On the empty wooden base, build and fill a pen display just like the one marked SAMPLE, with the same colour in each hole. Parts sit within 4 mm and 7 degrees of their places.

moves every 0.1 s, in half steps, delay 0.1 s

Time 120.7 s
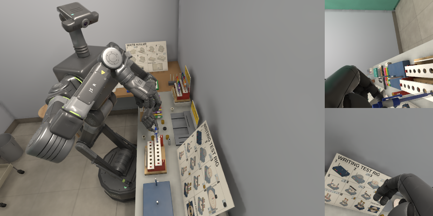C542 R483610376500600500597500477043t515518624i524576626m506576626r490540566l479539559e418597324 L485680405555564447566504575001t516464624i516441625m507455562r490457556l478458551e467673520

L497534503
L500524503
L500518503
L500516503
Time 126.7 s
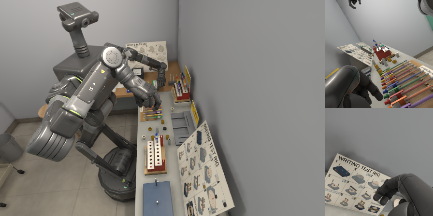C542 R483610376500600500597500477043t515518624i524576626m506576626r490540566l479539559e418597324 L482714547485583447492553585008t515470624i515436625m506457574r490460566l479460559e428647580

hold
hold
hold
L500516494
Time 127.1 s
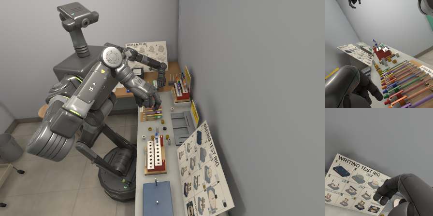C542 R483610376500600500597500477043t515518624i524576626m506576626r490540566l479539559e419597324 L482714546485583447492553585008t515470624i515436625m506457574r490460566l479460559e428647579

L498534489
L496542484
L498540483
L497534481
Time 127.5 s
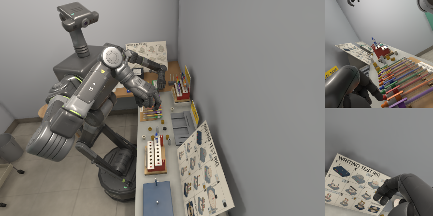C542 R483610376500600500597500477043t515518624i524576626m506576626r490540566l479539559e419597324 L482720545485583447492553585008t515470624i515436625m506457574r490460566l479460559e429652577

L496526484
L498514491
L499504496
hold
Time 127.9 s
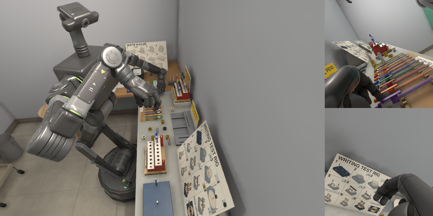C542 R483610376500600500597500477043t515518624i524576626m506576626r490540566l479539559e419597324 L481726542485583447492553585008t515470624i515436625m506457574r490460566l479460559e430656574

hold
L500496500
Lt499498500i500502500
L500496500t500496500i501505500
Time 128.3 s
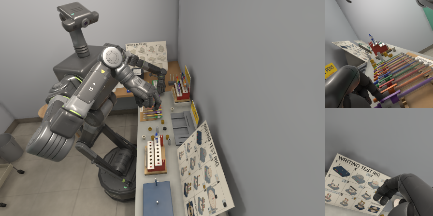C542 R483610376500600500597500477043t515518624i524576626m506576626r490540566l479539559e419597324 L481726542485583447492553585008t515470624i515436625m506457574r490460566l479460559e430656574

Lt500496500
Lt500496500i500505500
Lt500498500i500503500
Lt500500499i500501500m500500499
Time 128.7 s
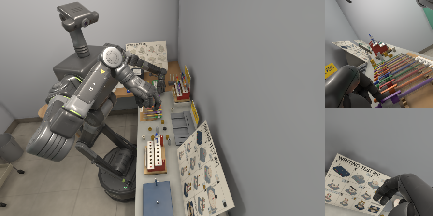C542 R483610376500600500597500477043t515518624i524576626m506576626r490540566l479539559e419597324 L481725542485583447492553585003t515466624i516440626m506457574r490460566l479460559e429656574

Li500501499r500500499
Lm500500498l500500499
L499498499t500499500
L499492499504502499500r500500499
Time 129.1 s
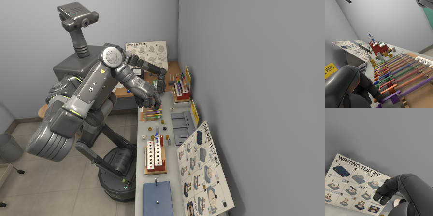C542 R483610376500600500597500477043t515518624i524576626m506576626r490540566l479539559e419597324 L481725542485583447492553585003t515467624i516441625m506457573r490460565l479460559e429656574

L497486497509506498500
L499482496511508498500e501470518
L499480496511508501500
L499478496511508501500
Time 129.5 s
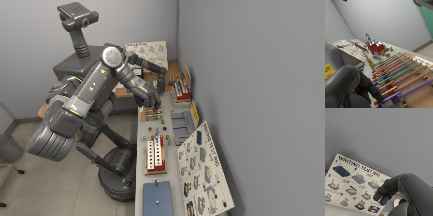C542 R483610376500600500597500477043t515518624i524576626m506576626r490540566l479539559e419597324 L481724542485586452495548587003t515467624i516441625m506457573r490460564l479461558e429652576

L496480496513508499500
L495478494514508498500
L492476494516508499500
L490472495517506498500
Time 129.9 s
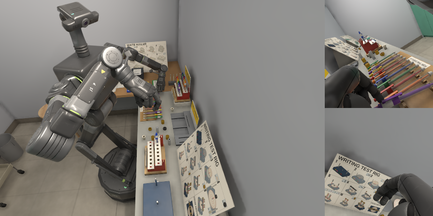C542 R483610376500600500597500477043t515518624i524576626m506576626r490540566l479539559e418597324 L480720542482590461500540592003t515467624i516441625m506457573r490460564l479461558e429646580

L489472494518504499500
L489474494516504499500
L492480494511504501500
L496488496506502500500
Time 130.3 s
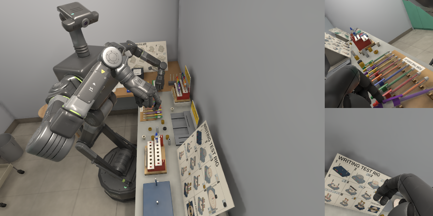C542 R483610376500600500597500477043t515518624i524576626m506576626r490540566l479539559e418597324 L478715541481595473504528596003t515467624i516441625m506457573r490460564l479461558e429635584

L499496499503500500500
hold
hold
L499478499t500497499i500502499e508472506
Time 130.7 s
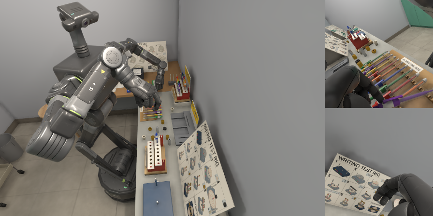C542 R483610376500600500597500477043t515518624i524576626m506576626r490540566l479539559e418597324 L477714541481595476505525597003t515467624i516441625m506457573r490460564l479461558e429632585

L500456497t500495499i500503499m500500498r500499498l500500498e512446510
L508436488499500501500m500500497e498454510
L514430477496498501500i500503499m500500497r500500497l500500498e491482505
L529428457494496503500i501504499m500500497r500500497l501499498e504486502
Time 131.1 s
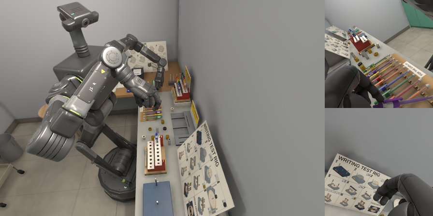C542 R483610376500600500597500477043t515518624i524576626m506576626r490540566l479539559e418597324 L478706540481595476505525597002t515466624i516441625m506456571r490459563l478460557e430625587

L541430438491494505500m500500497e523500495
L551432429488494505500e524518491
L553436427487494504500t501495499i501505499r500499499l500500499e525532488
L550440424489492502500t501496499i500504499m500500499
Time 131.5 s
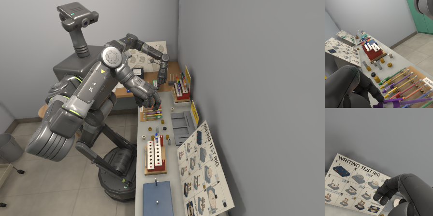C542 R483610376500600500597500477043t515518624i524576626m506576626r490540566l479539559e418597324 L486692529479593470501531595002t515466624i516442625m506456568r490459560l479460555e433625586

L545442419489492502500t501495499
L537446410490494501500i500505498r500500499l500500499
L527456402493496498500t501493498i501507498m500499498r500499498
L513470393495496494500t501492497i501508497l500499498
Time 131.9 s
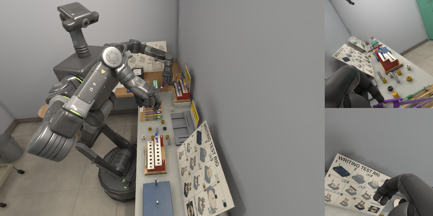C542 R483610376500600500597500477043t515518624i524576626m506576626r490540566l479539559e419597324 L495680512479590462496538592001t515465624i516442625m506456567r490458559l478460554e438634582

L499484390498496491500t501491497i501508497m500500497r500499498
L488494389499498490500t501490497i502510497m500500498
L482498389499498487500l500499499e528536469
L480500389499498487500r500500499
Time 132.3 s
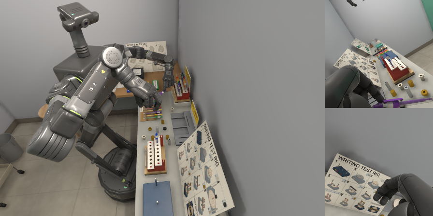C542 R483610376500600500597500477043t515518624i524576626m506576626r490540566l479539559e419597324 L496676490484590460496540592001t515465624i516442625m506455564r490457557l478459552e445644576

L480500389499498487500m500500499
L480502389501498489500
L480502389501498489500
L480502389499500487500
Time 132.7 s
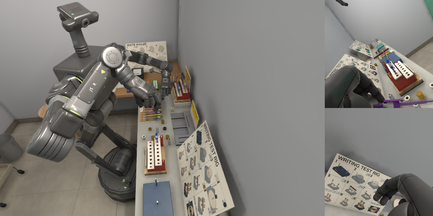C542 R483610376500600500597500477043t515518624i524576626m506576626r490540566l479539559e419597324 L493677466491592461499539592001t515465624i517443625m506455563r490457556l478458551e452653567

L480502389499500487500
L480502389501498489500
L480502389501498489500
L480504389501498489500
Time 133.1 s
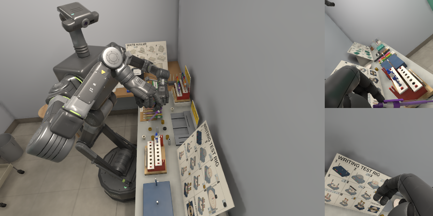C542 R483610376500600500597500477043t515518624i524576626m506576626r490540566l479539559e419597324 L490677443498592461502539592001t515465624i517443625m506455563r490457556l478458551e462662551

L480504391501500489500
L481502393501500489500
L480502391499498487500
L480502391499498487500
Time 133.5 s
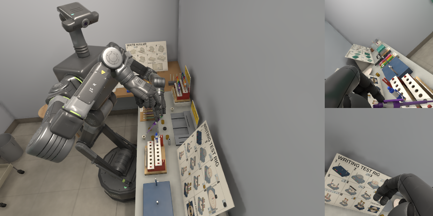C542 R483610376500600500597500477043t515518624i524576626m506576626r490540566l479539559e419597324 L486678419505592462505538593001t515465624i517443625m506455563r490457556l478458551e468669530

L480502391501498489500
L480502391501500489500e509500394
L481502393502500487500e505494398
L479502394502500482500
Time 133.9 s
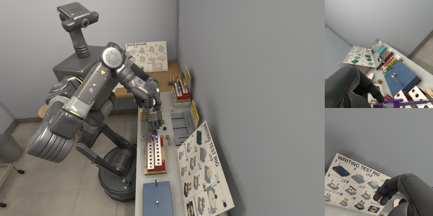C542 R483610376500600500597500477043t515518624i524576626m506576626r490540566l479539559e419597324 L483679396513592463507536593001t515465624i517443625m506455563r490457556l478458551e471671508

L478500398504500478500
L477496421506502471500e498480418
L480492451509504465500e517466447
L484490479509506462500e535454473
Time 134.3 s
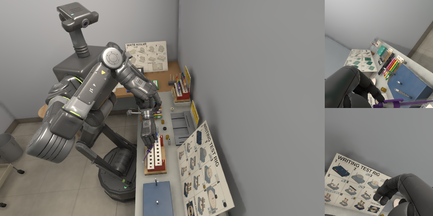C542 R483610375500600500597500477043t515518624i524576626m506576626r490540566l479539559e419597324 L479679375527590466513531594001t515465624i517442625m506455563r490457556l478458551e471668488

L486488497509508462500t502494498i500506497e543444485
L488490505509506462500t502497499i500503498m500500501l501501500e544440489
L488490505510506464500t501496499i500504499m500500502r500500501l501501501e540436485
L488490505510506464500t500496499i500504499m500500503r500501502l501501502e532438479
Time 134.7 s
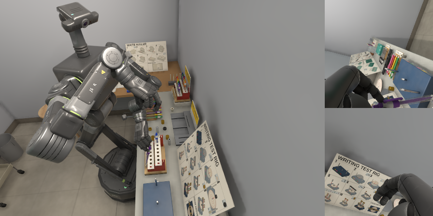C542 R483610376500600500597500477043t515518624i524576626m506576626r490540566l479539559e419597324 L477677372549582471524519595002t516465624i516442625m506455563r490457556l478458551e479657484

L487488504510508464500t500495499i501505499e518454478
L488492505510506466500t500496499i501504499
L488498505510506469500e494498481
L491512505507504478500m500501501r500500501e489514488
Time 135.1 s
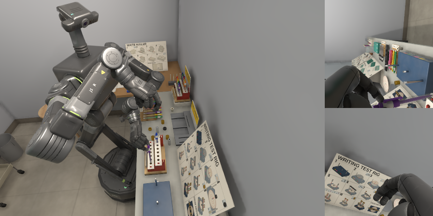C542 R483610376500600500597500477043t515518624i524576626m506576626r490540566l479539559e419597324 L476675373568569474532504595002t516465624i516442625m506455566r490458558l479459553e483648480

L496526504i500505499l500500501
L498522504
L500510503500500500500
L500500503
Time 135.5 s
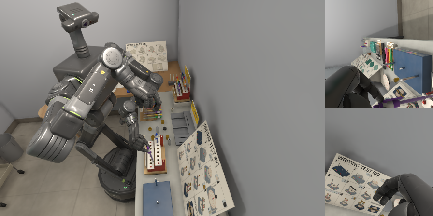C542 R483610376500600500597500477043t515518624i524576626m506576626r490540566l479539559e419597324 L475678373574563475534498594001t516465624i516442626m506456566r490458559l478459554e481651479

hold
hold
hold
L498496504
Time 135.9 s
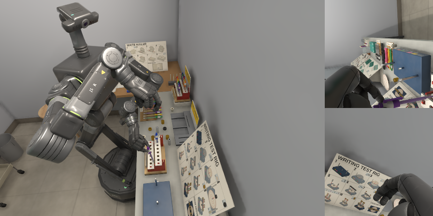C542 R483610376500600500597500477043t515518624i524576626m506576626r490540566l479539559e419597324 L475679373574563475534498594001t516465624i516442626m506456566r490458559l478459554e481651479

hold
L498496504
hold
hold
L498498504501504504500
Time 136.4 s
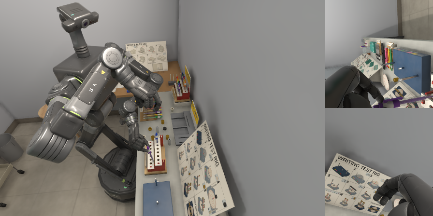C542 R483610376500600500597500477043t515518624i524576626m506576626r490540566l479539559e419597324 L475678374574563475534498594001t516465624i516442626m506456566r490458559l478459554e481651479

L500500506501508510500
L501498507499510514500
L501500507499512514500
L500502506501512513500
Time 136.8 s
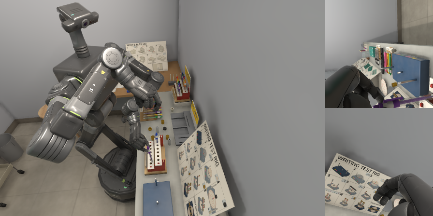C542 R483610376500600500597500477043t515518624i524576626m506576626r490540566l479539559e419597324 L475679374568568471539501592001t516465624i516442626m506456566r490458559l478459554e483650481

L501506504501508510500t499496499i501506498
L500512503500504506500
L499516501
L497518503
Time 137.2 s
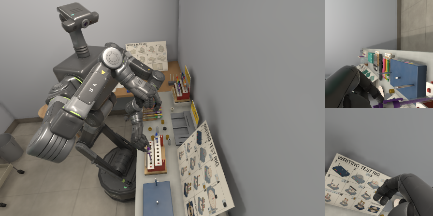C542 R483610376500600500597500477043t515518624i524576626m506576626r490540566l479539559e419597324 L475681374562572468544503590001t515466624i516443625m506456566r490458559l478459554e484649484

L497514503
L498510504
Lt502494499
Lt501497499i500501499
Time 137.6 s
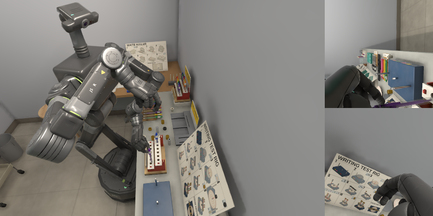C542 R483610376500600500597500477043t515518624i524576626m506576626r490540566l479539559e419597324 L475684374562572468544503590000t514463624i516446624m506456566r490458559l478459554e483651485

Li500502499
L500502503
L500516503
L500532503t501497500i501503500
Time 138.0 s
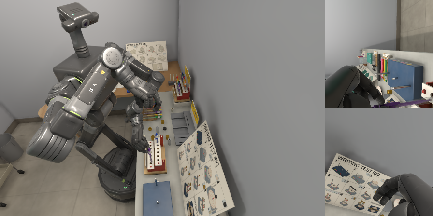C542 R483610376500600500597500477043t515518624i524576626m506576626r490540566l479539559e419597324 L475685374562572468544503590000t514462623i516445624m506456567r490458559l478459554e483651485

L499540501m500500499l500500499
L499540501i501504499r500500499
L497534503t501495499i500505498
L500526503i500505498m500499499
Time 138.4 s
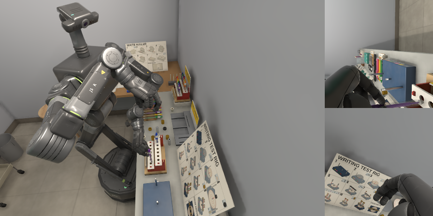C542 R483610376500600500597500477043t515518624i524576626m506576626r490540566l479539559e419597324 L475693374562572468544503590000t514462624i517446625m507456566r490458559l478459553e481655485

L500520503t501497499i500503499
L499514501t501498499m500500501
L499508501t500501501i499497502m500501509r500502508l501502507
Lt500498501i500500502
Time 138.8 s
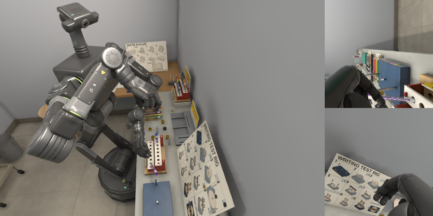C542 R483610376500600500597500477043t515518624i524576626m506576626r490540566l479539559e419597324 L475697374562572468543503590000t515460623i517448624m507456566r490458559l478459553e479658486

Li500502501
Lt500499500
Lt500494498i501508497r500499499l500500499
Lt501494498i501507498m500500499
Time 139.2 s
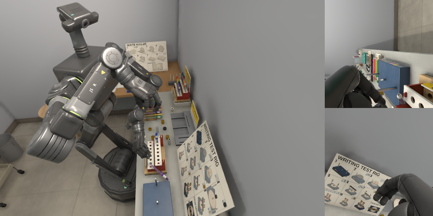C542 R483610376500600500597500477043t515518624i524576626m506576626r490540566l479539559e419597324 L475698374562572468544503590000t515460625i516447626m507456574r490460566l479461560e479658486

Lt500500499i500500499
Lt500507500i499492500m499500500r500500501l500500501
Lt500510500i498488500m500500501
Lm500500501
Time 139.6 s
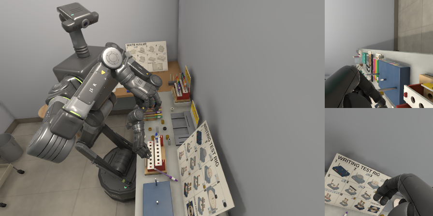C542 R483610376500600500597500477043t515518624i524576626m506576626r490540566l479539559e419597324 L475697374562572468544503590000t515463624i516445626m506456573r490460566l479461559e479658486

Lt500505500i499493500
hold
hold
hold
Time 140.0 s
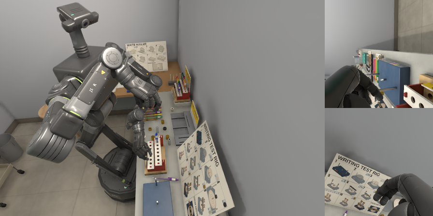C542 R483610376500600500597500477043t515518624i524576626m506576626r490540566l479539559e419597324 L475697374562572468544503590009t515470624i515436626m506456574r490460566l479461560e479658486

hold
Ri500501500
Rt500495501i499507501m499492496
Rt500485501i496518501m499478483
Rt500476500i493524499m499470463
Rt500476498i494520498m500480462
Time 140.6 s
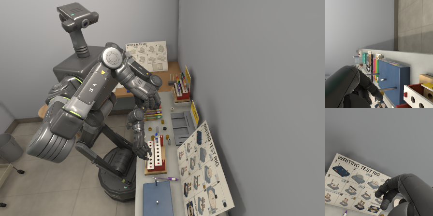C542 R483610376500600500597500477051t515508626i521589627m505558613r490540566l479539559e419597324 L475697374562572468544503590009t515470624i515436626m506456574r490460566l479461560e479658486

Ri495512497m501491473
Rm501498486
Rm501499492
hold
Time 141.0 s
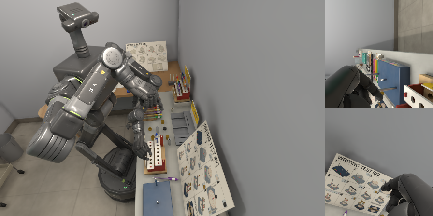C542 R483610376500600500597500477071t515488623i515605624m506544577r490540566l479539559e419597324 L475697374562572468544503590009t515470624i515436626m506456574r490460566l479461560e479658486

hold
Le491510502
Le481524503
R500502503t500508501i500497501 L498494504e480526505
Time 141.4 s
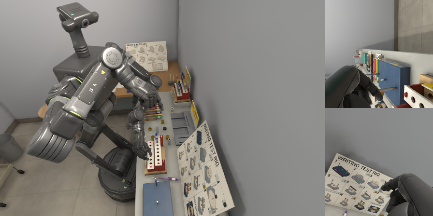C542 R483610376500600500597500477072t515488623i515606624m507543574r490540566l479539559e419597324 L475697374562572468544503590009t515470624i515436626m506456574r490460566l479461560e479659486

R503516500499492499500t500513502i500492502 L498472504500500500500e493508501
R507534496497482497500t500515501i500489502 L498446507
R513556491497472497500t500512500i500488500 L499422517500500506500
R517570489496464498500t500510500i500489500 L500406530498500510500
